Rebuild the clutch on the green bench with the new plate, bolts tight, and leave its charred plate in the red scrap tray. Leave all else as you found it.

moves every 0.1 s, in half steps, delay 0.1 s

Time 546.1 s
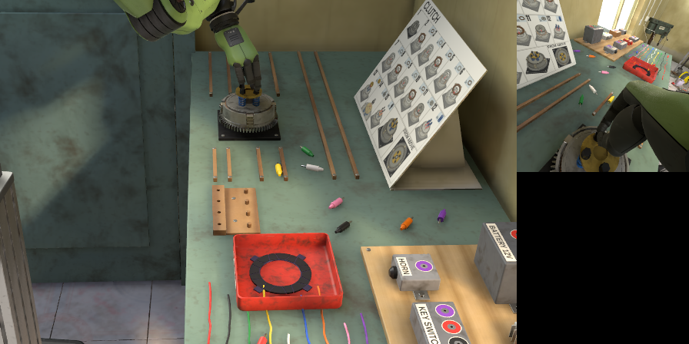C531 R501670630527596507532498405000t513543621i517554623m507545563r490543556e455612584

Rt504506498i502491497
Rt503502499i500495498m500500502r500499502
R504508499499492503500t502494502i499502501m500500504r500498506
R507502500493476507500t502489503i498508502m500498508r500497507
R507494500487454514500t502488503i498509502m499499508r500498507
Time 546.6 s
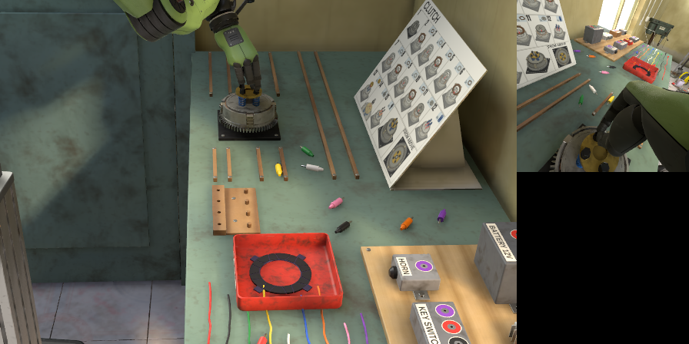C531 R501670630526596507534498406000t513543621i517554623m507545565r490541558e455612583

R508488502479428522500t501491502i498509502r500500505
R509484506469406526500t500497501i499504501m500500502
R504488509465394527500i500501500m500500502
R502496513466392521500i500499500
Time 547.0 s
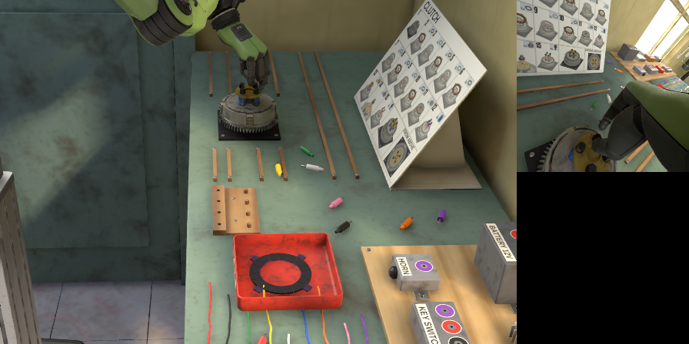C531 R502668631510599501573493432008t515531624i515563626m506543573r490540566e459612576

R500500517469392514500
R499502520470392506500
R496502519473392499500
R493502517474392494500
